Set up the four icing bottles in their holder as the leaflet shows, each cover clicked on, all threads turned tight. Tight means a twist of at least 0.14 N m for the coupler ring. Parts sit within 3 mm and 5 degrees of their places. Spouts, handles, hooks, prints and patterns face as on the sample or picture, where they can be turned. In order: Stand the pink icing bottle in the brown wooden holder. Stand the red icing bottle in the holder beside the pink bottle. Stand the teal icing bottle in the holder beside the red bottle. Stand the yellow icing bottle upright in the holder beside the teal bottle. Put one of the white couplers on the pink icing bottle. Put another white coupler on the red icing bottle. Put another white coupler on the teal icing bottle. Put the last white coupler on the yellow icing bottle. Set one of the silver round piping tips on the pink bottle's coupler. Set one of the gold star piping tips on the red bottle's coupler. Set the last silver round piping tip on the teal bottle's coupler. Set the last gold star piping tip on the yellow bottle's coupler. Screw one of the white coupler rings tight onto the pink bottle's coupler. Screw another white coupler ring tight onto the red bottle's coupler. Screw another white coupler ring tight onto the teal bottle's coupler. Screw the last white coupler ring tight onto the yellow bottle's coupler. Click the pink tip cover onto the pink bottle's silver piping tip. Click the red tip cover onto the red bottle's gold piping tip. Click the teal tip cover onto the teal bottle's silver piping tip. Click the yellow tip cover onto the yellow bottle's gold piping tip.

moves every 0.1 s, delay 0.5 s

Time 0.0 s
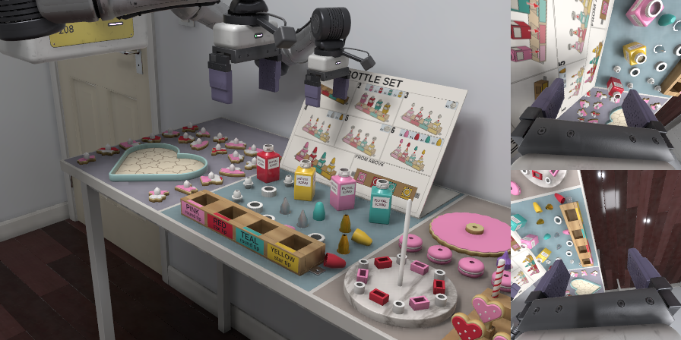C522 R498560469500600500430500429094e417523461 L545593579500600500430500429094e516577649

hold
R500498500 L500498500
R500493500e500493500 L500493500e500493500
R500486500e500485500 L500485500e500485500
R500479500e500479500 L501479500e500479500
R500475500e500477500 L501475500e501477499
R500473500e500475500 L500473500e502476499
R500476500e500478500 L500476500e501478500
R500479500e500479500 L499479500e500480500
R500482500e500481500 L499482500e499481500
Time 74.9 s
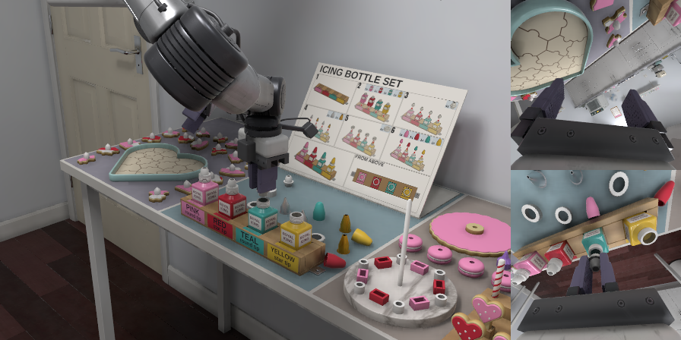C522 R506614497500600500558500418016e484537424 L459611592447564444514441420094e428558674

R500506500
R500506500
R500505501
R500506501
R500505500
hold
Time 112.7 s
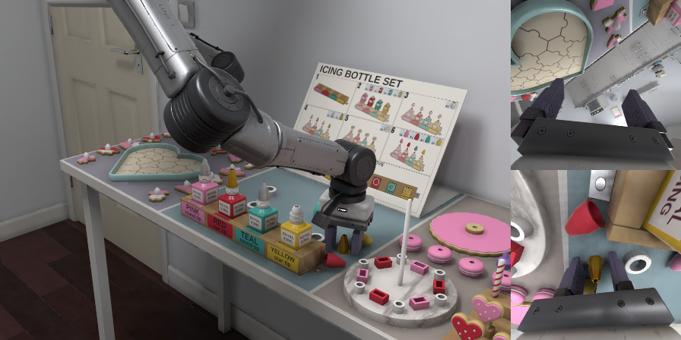C522 R545644490500600500409500542040e484561450 L459611592447564444514441420094e428558674

hold
hold
hold
hold
R500498500
R500490500
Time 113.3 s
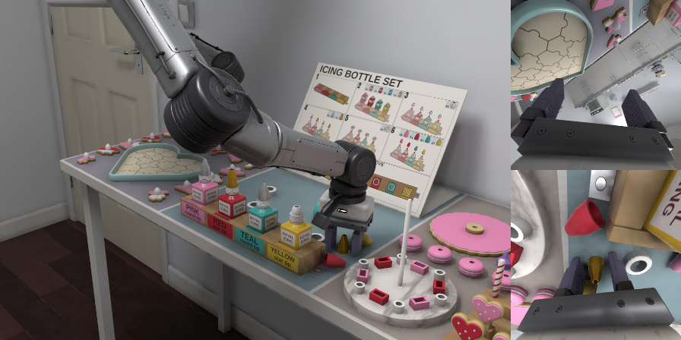C522 R546644490500600500409500542035e484561450 L459611592447564444514441420094e428558674

R500479500500500500496
R498464499
R493453497
R485449494e489485471
R477453491
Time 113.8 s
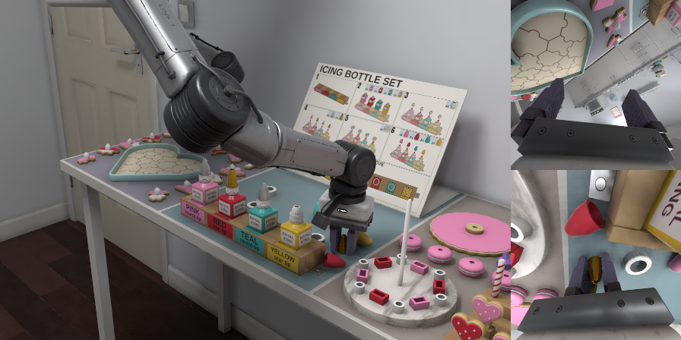C522 R545643490500600500409500542020e484561449 L459611593447564444514441420094e428558674

R465464487
R457475484
R459488484
R468497488
R481501493
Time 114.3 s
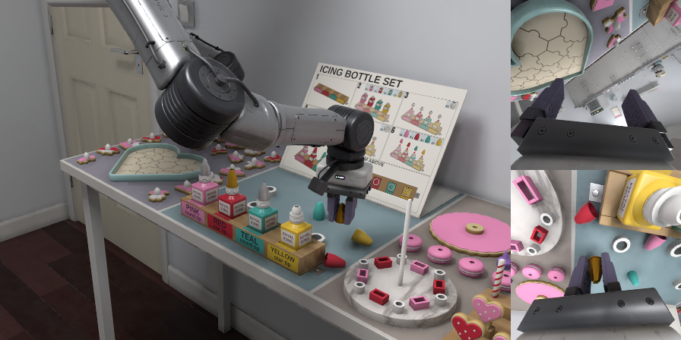C522 R542624489501600500409501542020e482555439 L459611592447564444514441420094e428558674

R491502497
hold
R499501500
hold
hold
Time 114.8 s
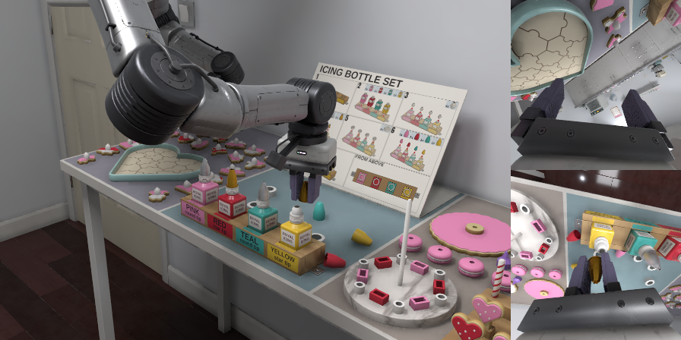C522 R524612482500600500409500542020e469548424 L459611592447564444514441420094e428558674

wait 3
R500507500
R500514501
R500515501
R500510500
R500505500
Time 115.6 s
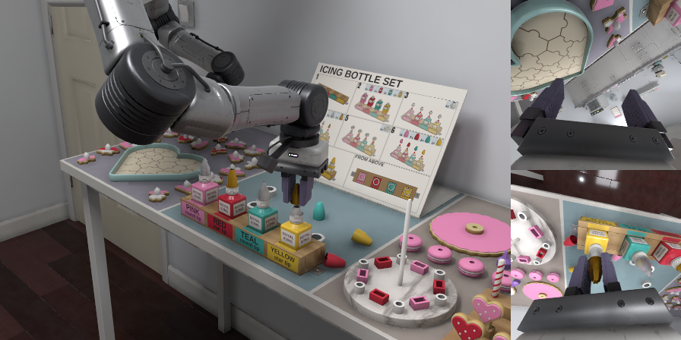C522 R521613481500600500409500542020e467548423 L459611592447564444514441420094e428558674

hold
hold
hold
R500500500500500500532
hold
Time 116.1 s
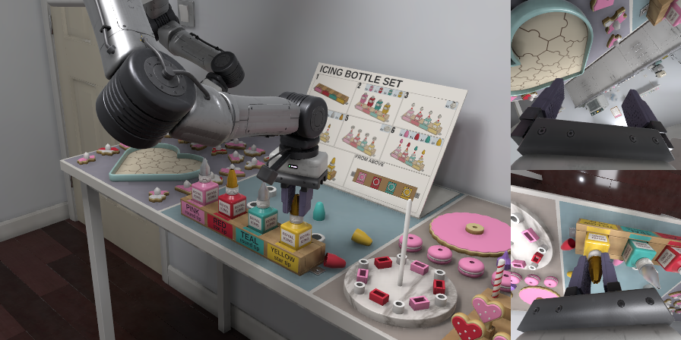C522 R521618481500600500409500542020e467550425 L459611592447564444514441420094e428558674

hold
hold
hold
hold
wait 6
R500494500
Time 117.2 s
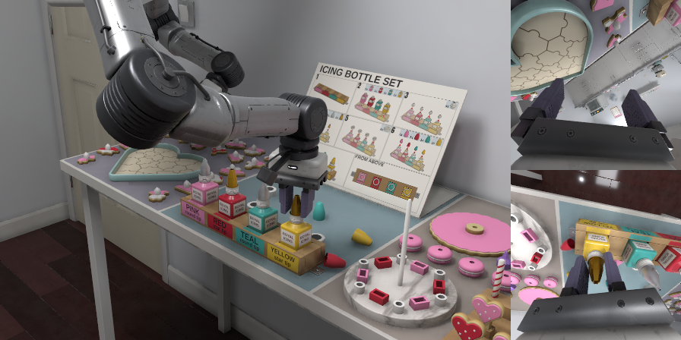C522 R521618482500600500409500542037e467550425 L459611592447564444514441420094e428558674

R500482500
R500473508500496500500
R497470522500487500500
R494482539500476500500
R493501551500468500500
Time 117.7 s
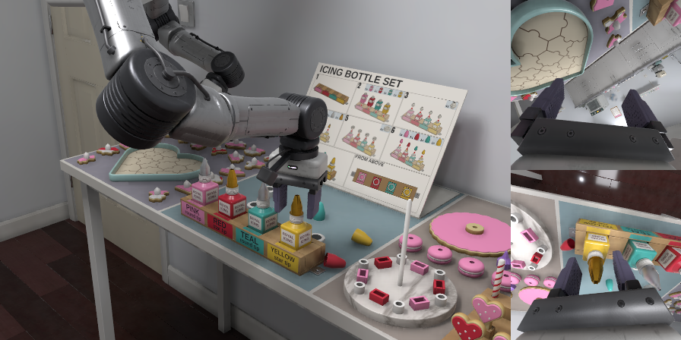C522 R521618482500600500409500542052e467550425 L459611592447564444514441420094e428558674

R492517557500462500500
R491524557500458501500
R492527556500455500500
R492527556500454500500
R491527556500454500500
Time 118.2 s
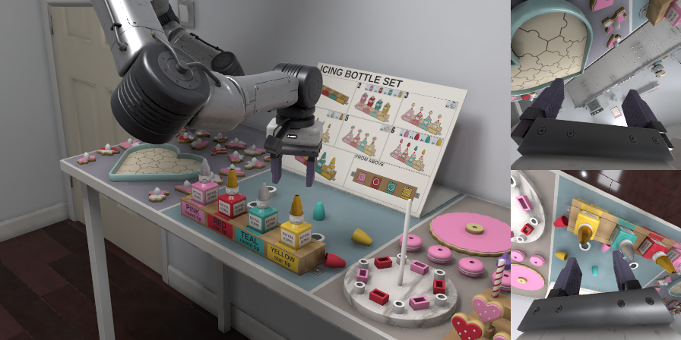C522 R519608496500600500401500511052e474551429 L459611592447564444514441420094e428558674

R492527556500455500500
R492527555500458500500
R492526555501462500500
R493524549501469500500
R494519540500478500500
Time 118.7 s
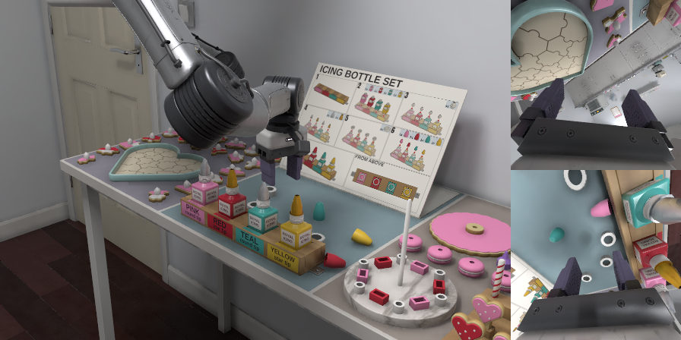C522 R515622527500600500424500435052e488559451 L459611592447564444514441420094e428558674

R496513527500487500500
R498506513e498504514
R499502503500498500500e497503503
hold
R500500501
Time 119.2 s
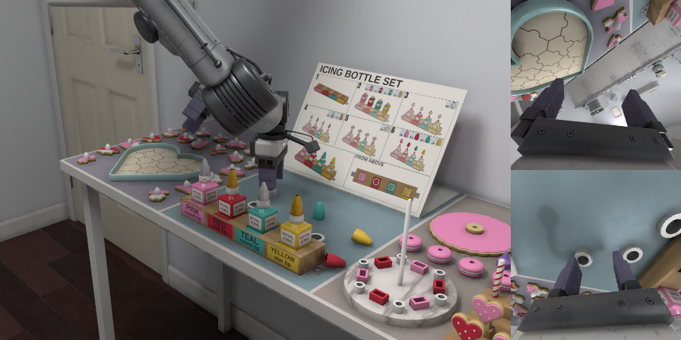C522 R511635554500600500478500402052e496562478 L459611593447564444514441420094e428558674

hold
hold
hold
R500507500
R500515500
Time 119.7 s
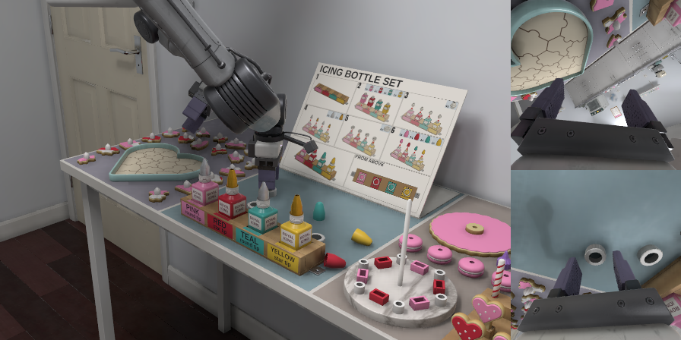C522 R510637557500600500484500401052e496564481 L459611592447564444514441420094e428558674

R500516500
R500513500
hold
R500502500
R500500500501501500500
hold
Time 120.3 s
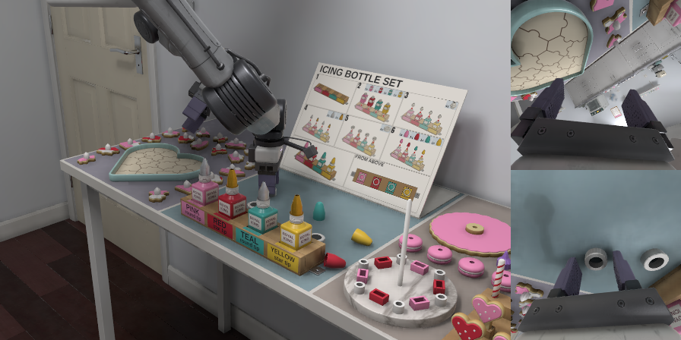C522 R510641557500600500483500401052e495564483 L459611592447564444514441420094e428558674

R500500500500500500500
R501500500500500500474
hold
hold
hold
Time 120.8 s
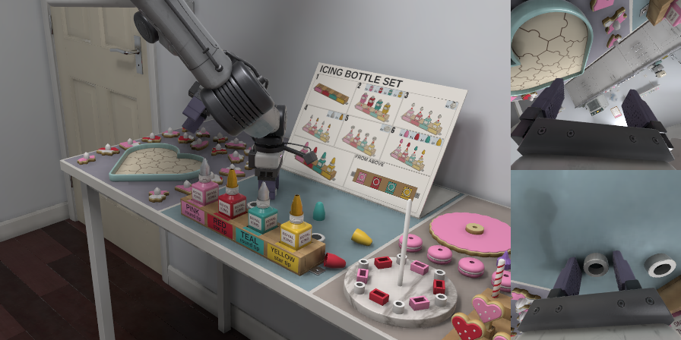C522 R510644557500600500483500402052e494565484 L459611592447564444514441420094e428558674

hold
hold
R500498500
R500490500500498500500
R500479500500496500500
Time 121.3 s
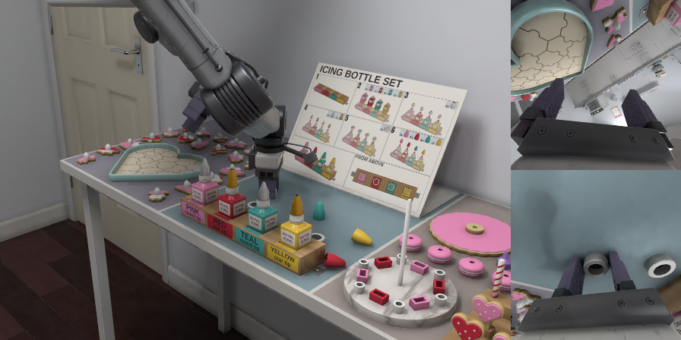C522 R510644557500600500483500402036e494565484 L459611592447564444514441420094e428558674

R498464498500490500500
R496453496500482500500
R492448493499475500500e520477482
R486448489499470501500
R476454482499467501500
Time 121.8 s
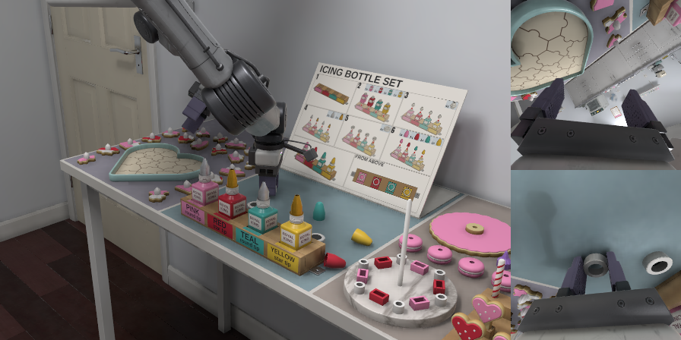C522 R510639557500600500485500401035e496564482 L459611592447564444514441420094e428558674

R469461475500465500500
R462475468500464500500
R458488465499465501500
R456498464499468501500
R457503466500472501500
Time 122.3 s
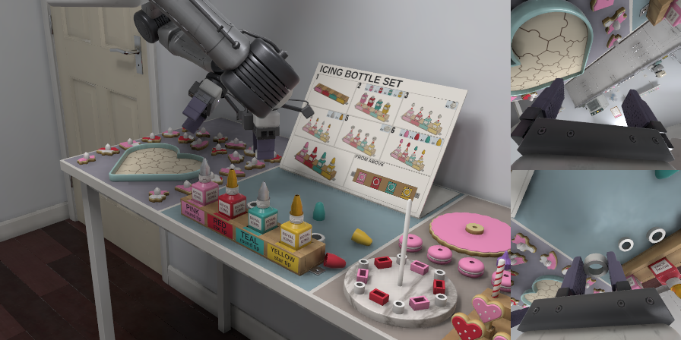C522 R504613552500600500531500405035e506551472 L459611593447564444514441420094e428558674

R463504471500479501500e490500480
R473503478500487500500
R484502488499493500500
R493501495
R498501499
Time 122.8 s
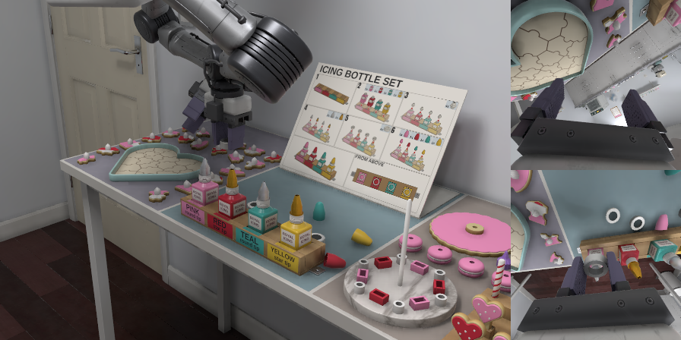C522 R483607534500600501579500439035e507544458 L459611592447564444514441420094e428558674

hold
L500500500
hold
hold
hold
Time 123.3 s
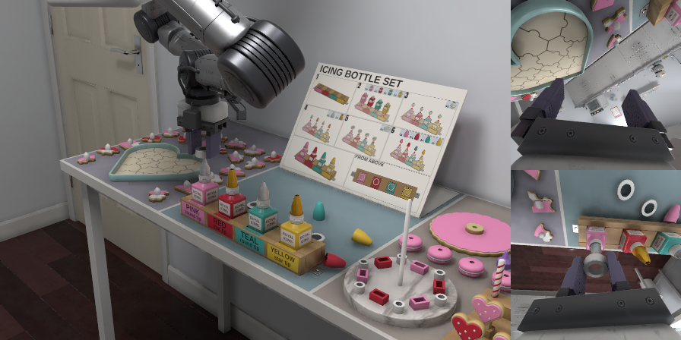C522 R475608528500600500587500450035e504545454 L459611593447564444514441420094e428558674

hold
R501509500
R501518501
R501522502
R501520502
R499513501
R498505499
R499500498
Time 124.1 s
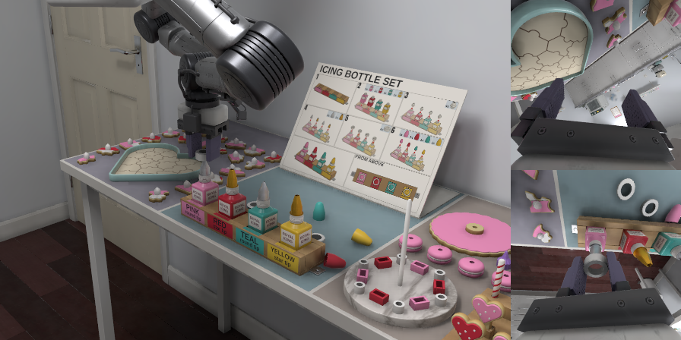C522 R475612528500600500587500450035e503546454 L459611592447564444514441420094e428558674

R500500497
R501500499
R502500500
R502500502
R500500502
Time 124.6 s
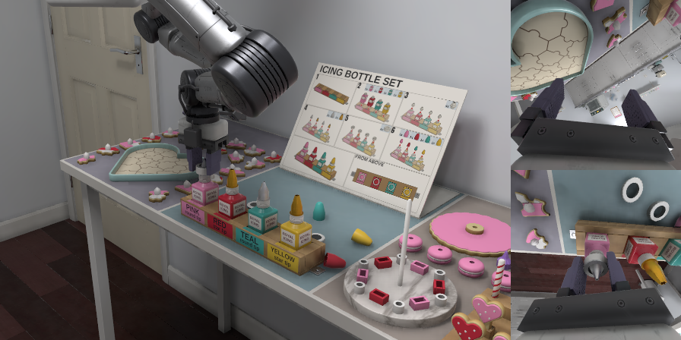C522 R475617528500600500587500450035e502548455 L459611593447564444514441420094e428558674

hold
R499501500
R500503499
R500504499
hold
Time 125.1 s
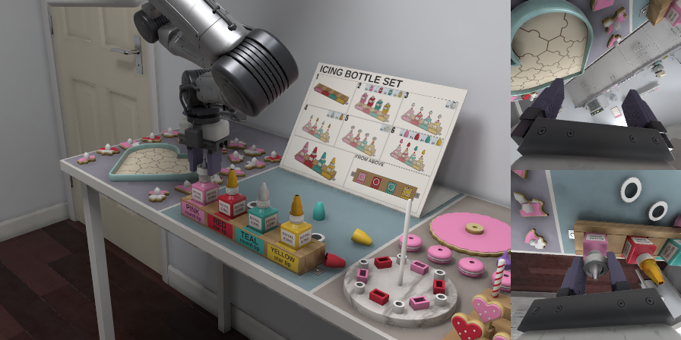C522 R475617529500600500587500450035e502548455 L459611593447564444514441420094e428558674

R500504500
R500504500501500500500
hold
R499501500
R500500500
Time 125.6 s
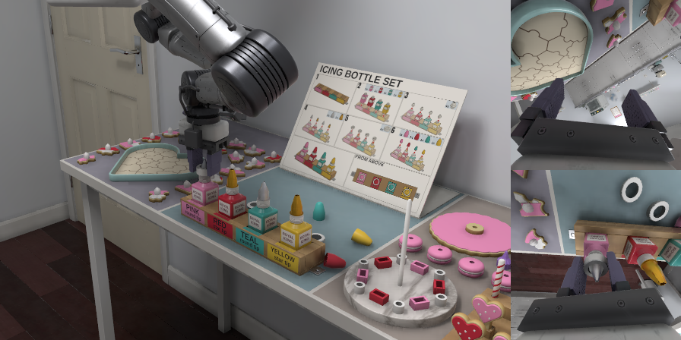C522 R475618528500600499587500450035e502548455 L459611592447564444514441420094e428558674

R500502500
R500504500500502500500
R500503500500515500500
R500502500500531500500
R500502500499545500500
R501502500500555500500
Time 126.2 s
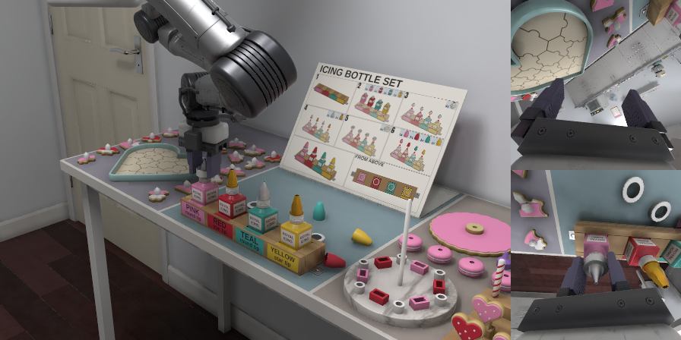C522 R475619528500600500587500450035e501548455 L459611593447564444514441420094e428558674

R500502500500559500500
R500502499500559500500
R500502499500560500500e461522492
R500502499500560500500
R500502499500559500500
